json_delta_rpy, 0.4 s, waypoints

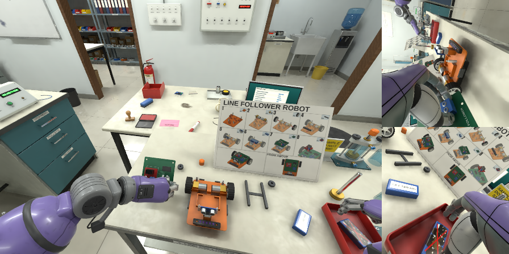R 239 -534 48, 0 0 -100, 100 10 0, 82, tips 15 -2 124, 24 95 125, 6 96 126, -10 40 66. L 438 28 97, 67 -23 -71, 32 95 0, 21, tips 14 -29 124, 23 -65 125, 6 -65 125, -10 -43 56. Base. Camera 148 -14 560, 78 -13 -61, -16 -99 0

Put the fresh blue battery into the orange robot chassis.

{"right": {"position": {"x": 41.7, "y": 6.5, "z": 33.3}, "rotation": {"roll": -3.8, "pitch": -1.2, "yaw": 20.6}, "thumb": {"thumb_x": 0.1, "thumb_y": 0.3, "thumb_z": 0.0}, "index": {"index_x": 0.0, "index_y": 0.2, "index_z": 0.0}, "middle": {"middle_x": 0.9, "middle_y": 0.6, "middle_z": -0.1}, "ring": {"ring_x": 0.0, "ring_y": 0.0, "ring_z": 0.1}}, "left": {"position": {"x": -0.1, "y": -0.2, "z": 1.0}, "rotation": {"roll": 0.0, "pitch": -0.1, "yaw": 0.0}, "grip": 0.06, "thumb": {"thumb_x": 1.3, "thumb_y": -21.3, "thumb_z": -7.3}, "index": {"index_x": -1.3, "index_y": 10.6, "index_z": -2.9}, "middle": {"middle_x": -0.2, "middle_y": 9.1, "middle_z": -4.3}, "ring": {"ring_x": -0.2, "ring_y": 0.8, "ring_z": 0.7}}, "base": {"forward": -0.4, "left": 0.4, "turn_left": 0.0}}
